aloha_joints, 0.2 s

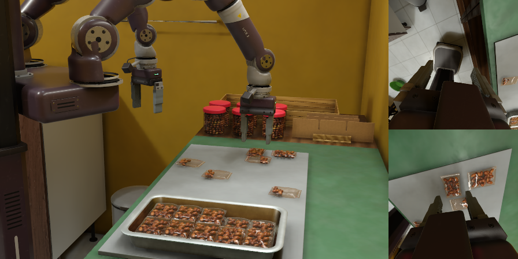R joints 25 42 30 73 -1 36 -53, 467 -379 863, -2 0 -100, 48 -88 -1, 59. L joints -37 41 -3 120 0 22 37, 350 -31 919, 0 0 -100, 0 -100 0, 94. Torso joints 734. Base. Camera -606 -1205 1248, 68 68 -26, 71 -70 1
[-0.652, 0.710, -0.048, 2.097, -0.003, 0.382, 0.654, 1.00, 0.433, 0.731, 0.527, 1.277, -0.013, 0.623, -0.921, 0.63, 0.734, 0.000, 0.000, 0.000]

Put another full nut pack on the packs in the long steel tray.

[-0.652, 0.710, -0.048, 2.097, -0.002, 0.383, 0.654, 1.00, 0.417, 0.756, 0.514, 1.249, -0.001, 0.632, -0.915, 0.63, 0.734, 0.000, 0.000, 0.000]
